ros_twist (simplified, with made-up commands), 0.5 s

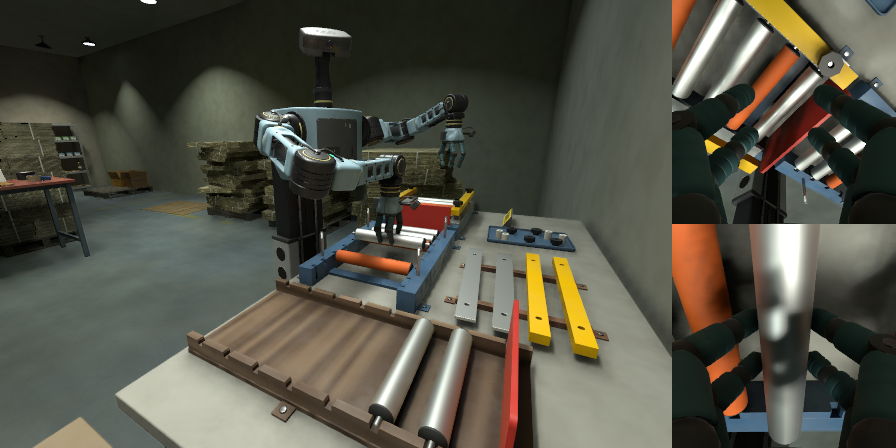R 329 -9 68, 0 0 -100, 21 -98 0, 29, tips 19 -22 130, 19 23 130, -19 23 130, -19 -22 130. L 333 421 260, 0 0 -100, 78 -62 0, 40, tips 19 28 131, 19 -28 131, -19 -28 131, -19 27 131. Base. Camera 814 -773 379, -65 70 -28, 74 67 -3

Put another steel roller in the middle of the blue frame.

right_twist: {linear: {x: 0.001, y: -0.002, z: 0.000}, angular: {x: 0.00, y: 0.00, z: 0.00}}
right_gripper: {position: 0.014}
right_thumb: {thumb_x: 0.000, thumb_y: 0.000, thumb_z: 0.000}
right_index: {index_x: 0.000, index_y: 0.000, index_z: 0.000}
right_middle: {middle_x: 0.000, middle_y: 0.000, middle_z: 0.000}
right_ring: {ring_x: 0.000, ring_y: 0.000, ring_z: 0.000}
left_twist: {linear: {x: 0.000, y: -0.001, z: 0.000}, angular: {x: 0.00, y: 0.00, z: 0.00}}
left_gripper: {position: 0.040}
left_thumb: {thumb_x: 0.000, thumb_y: 0.000, thumb_z: 0.000}
left_index: {index_x: 0.000, index_y: 0.000, index_z: 0.000}
left_middle: {middle_x: 0.000, middle_y: 0.000, middle_z: 0.000}
left_ring: {ring_x: 0.000, ring_y: 0.000, ring_z: 0.000}
cmd_vel: {linear: {x: 0.000, y: 0.000}, angular: {z: 0.000}}
